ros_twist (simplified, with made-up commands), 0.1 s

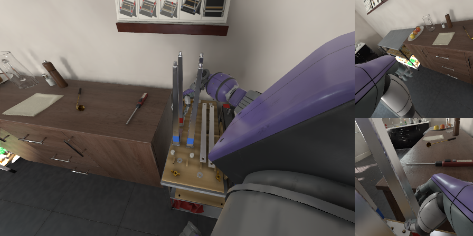R 432 -416 101, -33 58 -75, 87 50 0, 21, tips 15 27 124, 24 63 125, 6 64 125, -10 43 56. L 435 408 580, 0 0 -100, -100 0 0, 96, tips 15 12 123, 21 -106 124, 4 -106 125, -13 -107 122. Base. Head -50 45. Camera 153 -62 521, 45 -54 -71, -77 -64 0

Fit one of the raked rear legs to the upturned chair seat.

right_twist: {linear: {x: -0.001, y: -0.003, z: 0.029}, angular: {x: 0.00, y: 0.00, z: 0.00}}
right_gripper: {position: 0.006}
right_thumb: {thumb_x: 0.000, thumb_y: 0.000, thumb_z: 0.000}
right_index: {index_x: 0.000, index_y: 0.000, index_z: 0.000}
right_middle: {middle_x: 0.000, middle_y: 0.000, middle_z: 0.000}
right_ring: {ring_x: 0.000, ring_y: 0.000, ring_z: 0.000}
left_twist: {linear: {x: 0.000, y: 0.000, z: 0.000}, angular: {x: 0.00, y: 0.00, z: 0.00}}
left_gripper: {position: 0.096}
left_thumb: {thumb_x: 0.000, thumb_y: 0.000, thumb_z: 0.000}
left_index: {index_x: 0.000, index_y: 0.000, index_z: 0.000}
left_middle: {middle_x: 0.000, middle_y: 0.000, middle_z: 0.000}
left_ring: {ring_x: 0.000, ring_y: 0.000, ring_z: 0.000}
cmd_vel: {linear: {x: 0.000, y: 0.000}, angular: {z: 0.00}}
head: {pan: 0.00, tilt: 0.00}
